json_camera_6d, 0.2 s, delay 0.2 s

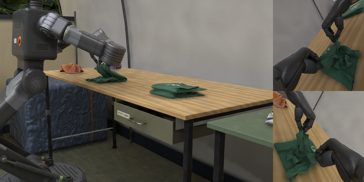R -163 -159 1846, 9 91 40, 35 -41 84, 0, tips 16 42 122, 23 54 127, 5 39 121, -13 47 122, -27 48 109. L -240 -179 1960, 25 95 17, -97 24 6, 0, tips 16 -42 125, 22 -55 126, 4 -52 127, -13 -47 122, -27 -49 110. Base. Camera 1062, 0 -98 -18
{"right": {"position": [-0.163, -0.159, 1.846], "rotation": [-0.933, -0.060, 0.355, 0.347, -0.409, 0.844], "gripper": 0.000, "thumb": [0.016, 0.042, 0.122], "index": [0.023, 0.054, 0.127], "middle": [0.005, 0.039, 0.121], "ring": [-0.013, 0.047, 0.122], "little": [-0.027, 0.048, 0.109]}, "left": {"position": [-0.240, -0.179, 1.960], "rotation": [-0.018, 0.176, -0.984, -0.968, 0.245, 0.062], "gripper": 0.000, "thumb": [0.016, -0.042, 0.125], "index": [0.022, -0.055, 0.126], "middle": [0.004, -0.052, 0.127], "ring": [-0.013, -0.047, 0.122], "little": [-0.027, -0.049, 0.110]}, "base": [0.000, 0.000, 0.000]}

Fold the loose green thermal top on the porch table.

{"right": {"position": [-0.181, -0.133, 1.837], "rotation": [-0.939, -0.054, 0.339, 0.328, -0.434, 0.839], "gripper": 0.000, "thumb": [0.021, 0.077, 0.101], "index": [0.018, 0.025, 0.112], "middle": [0.005, 0.035, 0.119], "ring": [-0.013, 0.047, 0.122], "little": [-0.027, 0.048, 0.109]}, "left": {"position": [-0.259, -0.153, 1.951], "rotation": [-0.035, 0.176, -0.984, -0.958, 0.274, 0.083], "gripper": 0.000, "thumb": [0.021, -0.086, 0.097], "index": [0.020, -0.030, 0.113], "middle": [0.005, -0.035, 0.118], "ring": [-0.013, -0.047, 0.122], "little": [-0.027, -0.049, 0.110]}, "base": [0.000, 0.000, 0.000]}
